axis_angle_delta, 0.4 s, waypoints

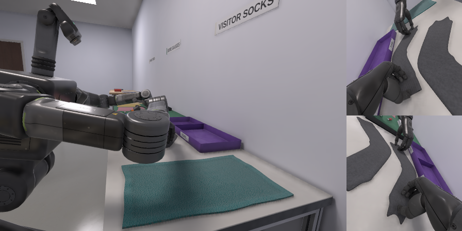R 493 59 836, 1 3 -100, 50 86 3, 29, tips 15 24 125, 21 68 125, 4 68 125, -12 68 122, -28 71 110. L 506 361 836, 2 -2 -100, -43 90 -3, 28, tips 15 -25 124, 21 -68 125, 4 -68 125, -12 -68 122, -28 -71 110. Base. Camera 321 -695 1109, 28 94 -18, 96 -28 4

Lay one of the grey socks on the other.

right position: 0.4 0.6 -0.4; rotation: 0.15 -0.99 0.00 0.7; gripper: 1.5; thumb: 0.0 0.7 0.0; index: 0.0 -0.6 0.0; middle: 0.0 -0.8 0.0; ring: 0.0 -0.8 0.0; little: 0.0 -0.9 0.0
left position: 0.4 -0.7 -0.4; rotation: -0.99 0.10 -0.05 0.9; gripper: 1.7; thumb: 0.1 -0.4 0.0; index: 0.0 0.7 0.0; middle: 0.0 0.8 0.0; ring: 0.0 0.8 0.0; little: 0.0 0.9 0.0
